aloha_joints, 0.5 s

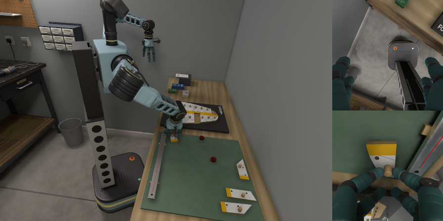R joints 49 113 -86 128 -72 42 18, 277 -361 42, 12 38 -91, -95 31 0, 11, tips 18 -13 131, 19 14 131, -19 13 131, -19 -11 131. L joints -10 128 32 128 -50 80 -41, 342 228 293, 0 0 -100, 0 -100 0, 112, tips 19 66 131, 19 -66 131, -19 -66 131, -19 66 131. Torso joints 746. Base. Camera -98 -1049 678, 36 76 -54, 91 -40 5
[-0.178, 2.237, 0.554, 2.238, -0.867, 1.395, -0.716, 1.00, 0.019, 0.066, 0.131, 0.019, -0.066, 0.131, -0.019, -0.066, 0.131, -0.019, 0.066, 0.131, 0.859, 1.967, -1.506, 2.239, -1.256, 0.740, 0.314, 0.10, 0.018, -0.013, 0.131, 0.019, 0.014, 0.131, -0.019, 0.013, 0.131, -0.019, -0.011, 0.131, 0.746, 0.000, 0.000, 0.000]

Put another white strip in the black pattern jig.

[-0.179, 2.238, 0.555, 2.237, -0.867, 1.395, -0.716, 1.00, 0.019, 0.066, 0.131, 0.019, -0.066, 0.131, -0.019, -0.066, 0.131, -0.019, 0.066, 0.131, 0.859, 1.967, -1.507, 2.239, -1.256, 0.740, 0.314, 0.00, 0.018, -0.009, 0.130, 0.019, 0.009, 0.129, -0.019, 0.006, 0.129, -0.019, -0.003, 0.129, 0.746, 0.000, 0.000, 0.000]
